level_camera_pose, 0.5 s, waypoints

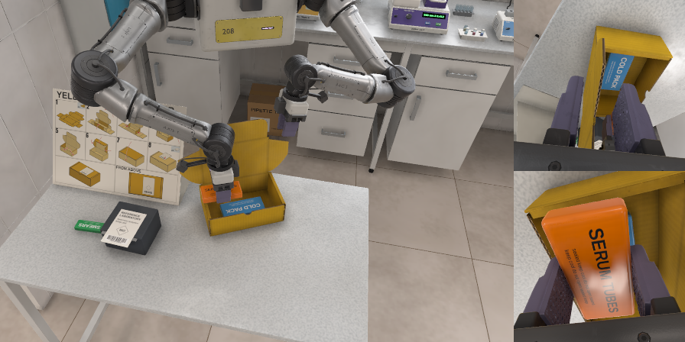R -78 816 782, 0 100 0, -23 0 97, 52. L 103 713 935, -15 98 -12, 29 -8 -95, 30. Base. Camera 1758, 2 69 73, 100 -2 0
R481704446500600500477500597052 L526678484485598488529492405030 B500500500

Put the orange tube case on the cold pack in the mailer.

R495706453501600500472500596050
